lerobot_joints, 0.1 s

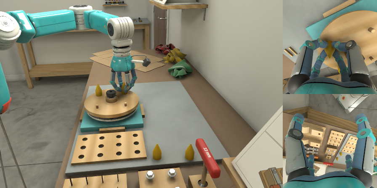R joints 116 50 -77 96 121 -97 -17, 405 -110 321, 0 0 -100, 0 100 0, 126, tips 0 -73 123, 72 0 123, 0 72 123, -72 0 123. L joints 35 88 -33 113 -89 88 -5, 380 446 90, 0 0 -100, 77 -63 0, 17, tips 0 15 122, 16 0 121, 0 -15 122, -15 0 121. Torso joints 443. Base. Camera 732 -188 425, -37 82 -45, 92 40 -2
{"right_j1.pos": 116.0, "right_j2.pos": 49.8, "right_j3.pos": -76.7, "right_j4.pos": 95.7, "right_j5.pos": 120.8, "right_j6.pos": -96.7, "right_j7.pos": -17.4, "right_grip.pos": 100, "right_thumb_x.pos": 0.0, "right_thumb_y.pos": -72.6, "right_thumb_z.pos": 123.2, "right_index_x.pos": 72.4, "right_index_y.pos": 0.0, "right_index_z.pos": 123.3, "right_middle_x.pos": 0.0, "right_middle_y.pos": 72.4, "right_middle_z.pos": 123.3, "right_ring_x.pos": -72.4, "right_ring_y.pos": 0.0, "right_ring_z.pos": 123.3, "left_j1.pos": 35.4, "left_j2.pos": 88.4, "left_j3.pos": -33.4, "left_j4.pos": 113.3, "left_j5.pos": -89.3, "left_j6.pos": 88.5, "left_j7.pos": -5.3, "left_grip.pos": 13, "left_thumb_x.pos": 0.0, "left_thumb_y.pos": 14.9, "left_thumb_z.pos": 121.9, "left_index_x.pos": 15.5, "left_index_y.pos": 0.0, "left_index_z.pos": 121.1, "left_middle_x.pos": 0.0, "left_middle_y.pos": -15.5, "left_middle_z.pos": 121.8, "left_ring_x.pos": -15.0, "left_ring_y.pos": 0.0, "left_ring_z.pos": 120.7, "t1.pos": 443.3, "forward.pos": 0.0, "left.pos": 0.0, "turn_left.pos": 0.0}

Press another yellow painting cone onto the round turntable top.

{"right_j1.pos": 116.0, "right_j2.pos": 49.9, "right_j3.pos": -76.7, "right_j4.pos": 95.8, "right_j5.pos": 120.8, "right_j6.pos": -96.6, "right_j7.pos": -17.4, "right_grip.pos": 100, "right_thumb_x.pos": 0.0, "right_thumb_y.pos": -72.5, "right_thumb_z.pos": 123.2, "right_index_x.pos": 72.3, "right_index_y.pos": 0.0, "right_index_z.pos": 123.3, "right_middle_x.pos": 0.0, "right_middle_y.pos": 72.3, "right_middle_z.pos": 123.3, "right_ring_x.pos": -72.3, "right_ring_y.pos": 0.0, "right_ring_z.pos": 123.3, "left_j1.pos": 35.5, "left_j2.pos": 88.4, "left_j3.pos": -33.3, "left_j4.pos": 113.2, "left_j5.pos": -89.2, "left_j6.pos": 88.7, "left_j7.pos": -5.4, "left_grip.pos": 1, "left_thumb_x.pos": 0.0, "left_thumb_y.pos": 1.3, "left_thumb_z.pos": 113.9, "left_index_x.pos": -2.5, "left_index_y.pos": 0.0, "left_index_z.pos": 110.1, "left_middle_x.pos": 0.0, "left_middle_y.pos": 4.1, "left_middle_z.pos": 109.7, "left_ring_x.pos": 3.1, "left_ring_y.pos": 0.0, "left_ring_z.pos": 109.7, "t1.pos": 443.5, "forward.pos": 0.0, "left.pos": 0.0, "turn_left.pos": 0.0}
